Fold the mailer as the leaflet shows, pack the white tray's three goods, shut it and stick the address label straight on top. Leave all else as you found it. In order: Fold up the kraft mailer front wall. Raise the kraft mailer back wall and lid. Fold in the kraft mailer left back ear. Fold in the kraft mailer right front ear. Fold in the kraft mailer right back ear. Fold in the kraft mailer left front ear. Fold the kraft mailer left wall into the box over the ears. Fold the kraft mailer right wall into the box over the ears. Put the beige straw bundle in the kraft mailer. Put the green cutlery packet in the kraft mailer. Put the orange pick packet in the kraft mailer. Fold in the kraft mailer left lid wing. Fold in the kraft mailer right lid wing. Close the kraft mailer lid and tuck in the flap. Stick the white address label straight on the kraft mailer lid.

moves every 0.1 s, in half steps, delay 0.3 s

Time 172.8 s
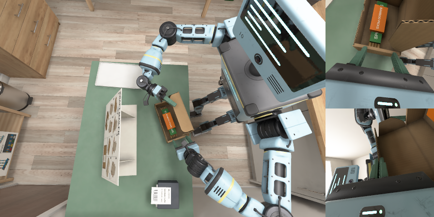C574 R526685304577487438523597507002e516673405 L535716263479578559595501532070e606651188

R497514502507500483500
hold
R497502502496500515500e496484501
R497498502491500529500
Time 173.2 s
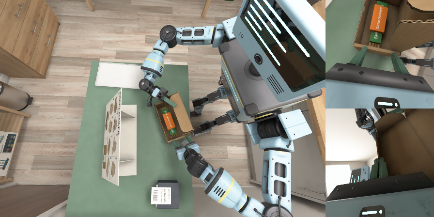C574 R527688304573475437543589514002e517678405 L535716263479578559595501532070e606651188

R496498501494500522500
hold
R497506502
R497506502
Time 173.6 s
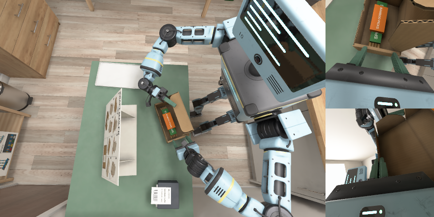C574 R526686304576482438531595510002e517674405 L535716263479578559595501532070e606651188

R497506502501500504500
R496500501496500518500
R494496502491500531500
R494494502490500537500
R494492502490502537500
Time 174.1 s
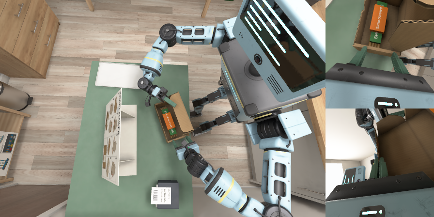C574 R526686304577485438526596509002e516673405 L535716263479578559595501532070e606651188

R493492500488502538500
R491492501488502538540e497466507
R494494502490502537540
R498492501490500537536
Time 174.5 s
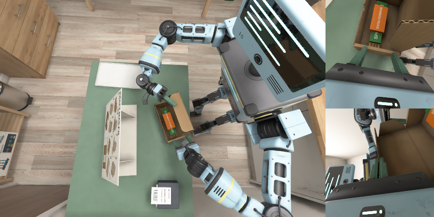C574 R526683303579500438500600499002e516668405 L535716263479578559595501532070e606651188

R501488502487500537500
R501486502487500537500
R500488500487500537500
R500490500488500535540
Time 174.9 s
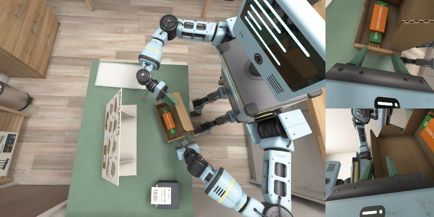C574 R526681304576518437469594489044e516662408 L535716263479578559595501532070e606651188

R497502500488502535540
R496512498486502535540e504486516
R496518498485502533538
R494520499486502532500
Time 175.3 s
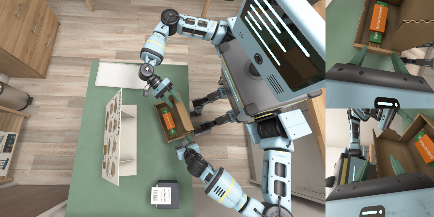C574 R527680304568532434444581481079e516657412 L535716263479578559595501532070e606651188

R494520499486502532500
R493518497486502535500
R493518497486502535500
R493516497485502533500
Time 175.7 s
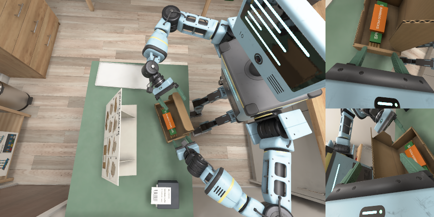C574 R526684304558540429425561474110e518656416 L535716263479578559595501532070e606651188

R494518499486502532500
R494518499486502532500e507496520
R493516497485502533500
R493514497486502535500
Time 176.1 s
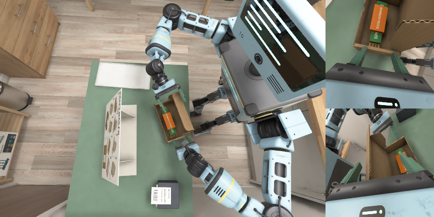C574 R525687304546545423412537469110e519657420 L535716263479578559595501532070e606651188

R486510495487502534500
R478508494486502532500
R475506493485500531500
R474504491487500529500
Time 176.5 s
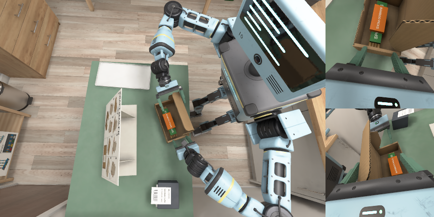C574 R523690303532546417406509468110e520657423 L535716263479578559595501532070e606651188

R474504491488500531500
R474506491487500534500
R478510494487500534500
R482514496489500533500
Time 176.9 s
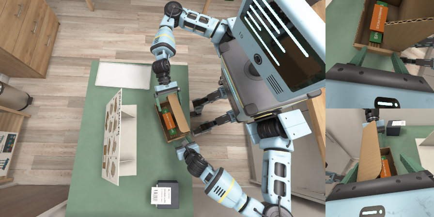C574 R519690301523544413406486468110e521659425 L535716263479578559595501532070e606651188

R484518494490500534500
R484516494489500533500e501498502
R488512497492500520500e501496502
Re500498500
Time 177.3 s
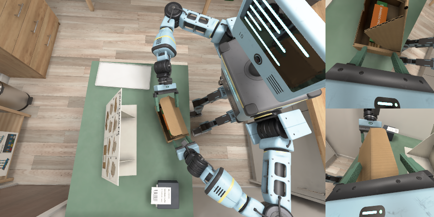C574 R516692300513540409413460470110e521660426 L535716263479578559595501532070e606651188

hold
hold
R497514500502502499485
R500524500504502495500
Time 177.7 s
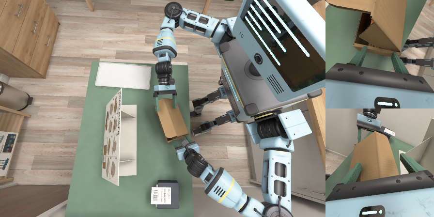C574 R515693300510538408417452472110e522660426 L535716263479578559595501532070e606651188

R503526500506500484500
R501526502510500476500
R501526502510500476500
R503524500508502477497
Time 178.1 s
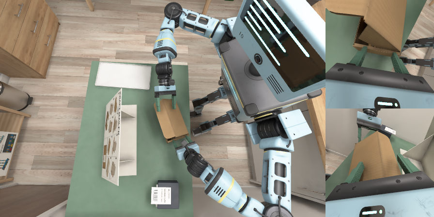C574 R516696300511539409415457471095e521662426 L535716263479578559595501532070e606651188

R506524501509500474500
R503522500510500473490
R500518500511500470500
R496516498511500470486
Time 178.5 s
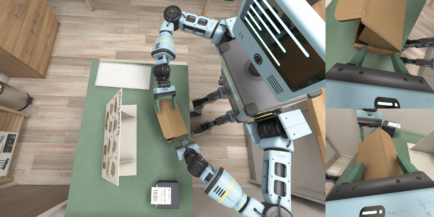C574 R517701301518542411408475469092e521665424 L535716263479578559595501532070e606651188

R493512497510500473500
R490508497510500476484
R490508497510500476500
R488506497508502480500
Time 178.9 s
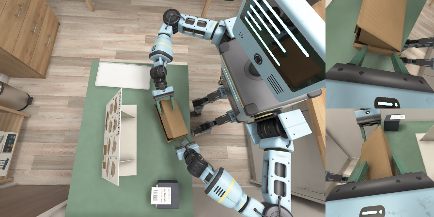C574 R516703300527543414405496468069e520668421 L535716263479578559595501532070e606651188

R490506497503500488500
hold
hold
hold
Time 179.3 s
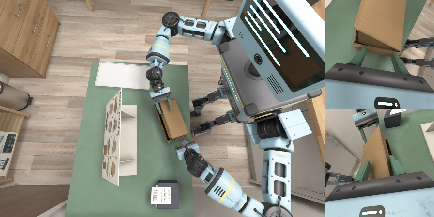C574 R515704300534543416406511468055e519669419 L535716263479578559595501532070e606651188

R494512499504500492500
R492520499507500483500
R490524497508500480500
R492524499507500483500
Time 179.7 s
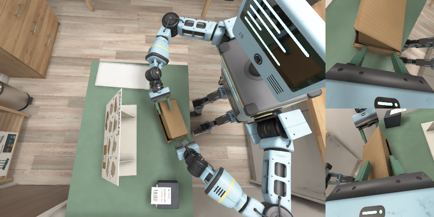C574 R514704300535543417406514468055e519670418 L535716263479578559595501532070e606651188

R493522497506500488500
R492520499504500492500
R488516497502500499500
R484512494499500506504
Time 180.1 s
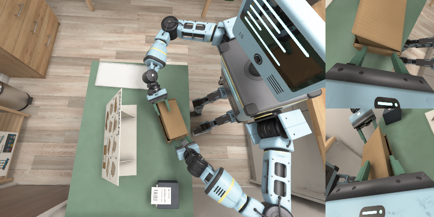C574 R513708299541542419409528469056e519673415 L535716263479578559595501532070e606651188

R481510494496500515500
R482512496493500525500
R485512496491500529500
R490510497491500526500
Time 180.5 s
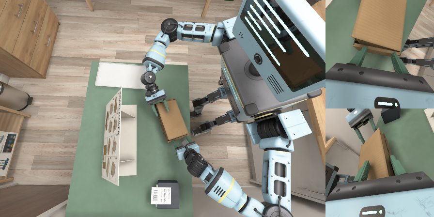C574 R510710298540542418408525468060e518674413 L535716263479578559595501532070e606651188

R496510498492500523500
R497514500494500519500
R499520498
R499524498500500503500e501502502
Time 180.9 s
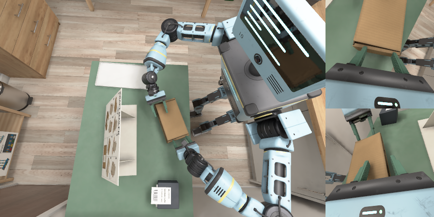C574 R509712298531543415406505467060e519676415 L535716263479578559595501532070e606651188

R498520501
hold
hold
hold
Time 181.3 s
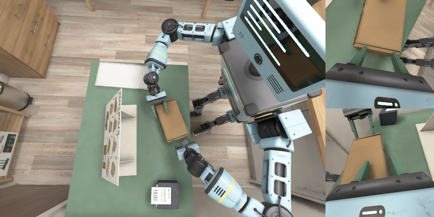C574 R509714298530542414405500467060e520676416 L535716263479578559595501532070e606651188

R498494501 L500494500
R499468498505500506477 L504468502498500497460
R496448488500496520500 L522444521496500498500
R500448480493492532500 L548440539493500497500
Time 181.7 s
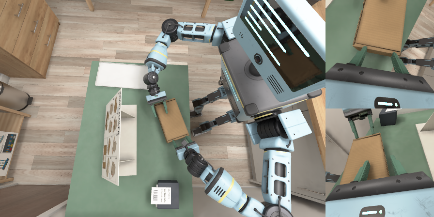C574 R509713298530543415405501467057e520676416 L535715263480579558595500532070e606651188

R499458468491492536500 L552450556485498493500e488450511
R497466458492492537500 L546456568480498490500
R495476452494492536500 L538460576477498489500
R494480447494494536500 L534462581479498491500
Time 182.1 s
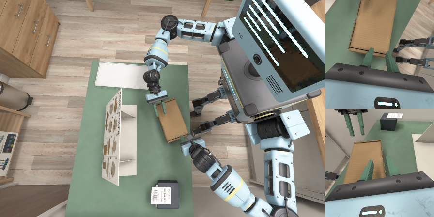C574 R508702292524545414410477463037e518669414 L544702273482584552594500533030e607644189

R496480444492494537500 L535462586479498491500
R497480445493492535500 L536462585477498489500e423410588
R497478445493492535500 L536462585477498489500e426422595
R496480446492492537500 L532466578479498491500e434446589
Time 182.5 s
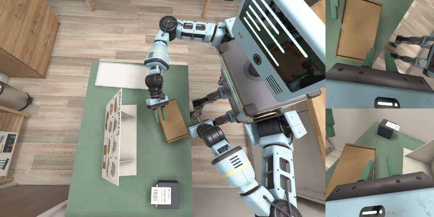C574 R508698282516547413420454461037e515664405 L551695289487591538594499534030e591627201

R496482444492492537500 L521480549e459476556
R498488440493492535500
R497490434493492535500 L500500500502500499500
R498498432494494536500
